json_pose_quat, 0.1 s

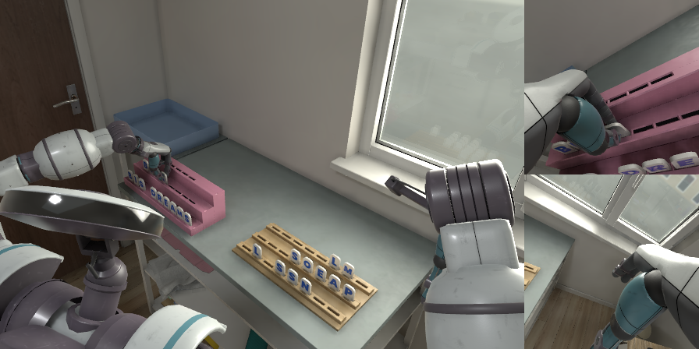R 379 -579 1248, 1 0 -100, 87 -50 1, 119, tips 21 -14 152, 30 130 154, 6 130 155. L 824 385 932, 10 -1 -99, -98 15 -10, 0, tips 21 -44 153, 25 -68 155, 9 -56 79. Camera -183 -473 1738, 77 34 -53, 41 -91 1
{"right": {"position": [0.379, -0.579, 1.248], "rotation": [0.002, 0.865, 0.501, 0.003], "gripper": 0.119, "thumb": [0.021, -0.014, 0.152], "index": [0.030, 0.130, 0.154], "middle": [0.006, 0.130, 0.155]}, "left": {"position": [0.824, 0.385, 0.932], "rotation": [0.035, -0.652, 0.757, -0.038], "gripper": 0.000, "thumb": [0.021, -0.044, 0.153], "index": [0.025, -0.068, 0.155], "middle": [0.009, -0.056, 0.079]}}

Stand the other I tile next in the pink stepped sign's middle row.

{"right": {"position": [0.379, -0.579, 1.247]}, "left": {"position": [0.824, 0.384, 0.933], "gripper": 0.007, "thumb": [0.022, -0.038, 0.153], "index": [0.024, -0.077, 0.155], "middle": [0.009, -0.055, 0.083]}}
